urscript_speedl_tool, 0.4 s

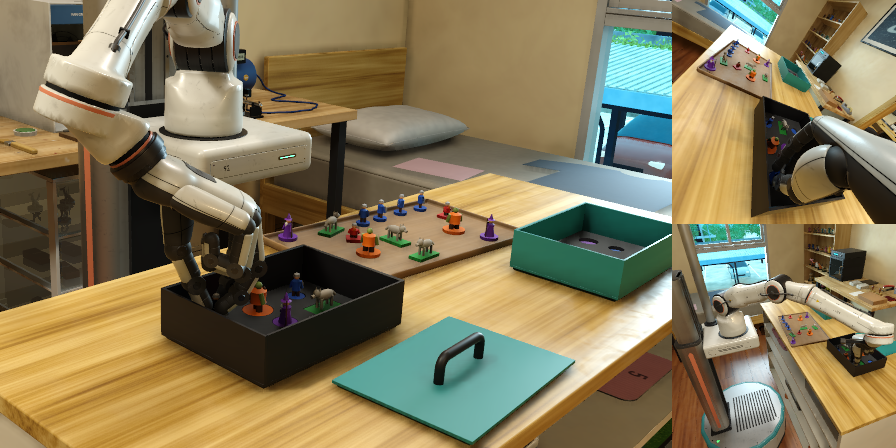R -127 409 953, 4 100 2, 94 -5 34, 1, tips 21 56 177, 34 80 179, 9 77 178, -14 60 82, -31 58 75. Base. Camera 1314, 2 31 95, 100 -6 0

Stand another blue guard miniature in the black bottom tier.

speedl(in_tool([0.001, 0.001, 0.019, 0.00, 0.00, 0.00]), a=5)
rq_move(255)
set_thumb([0.000, 0.000, 0.000])
set_index([0.002, 0.001, 0.000])
set_middle([0.000, 0.000, 0.000])
set_ring([0.000, 0.000, 0.000])
set_little([0.000, 0.000, 0.000])
set_base([0.000, 0.000, 0.000])
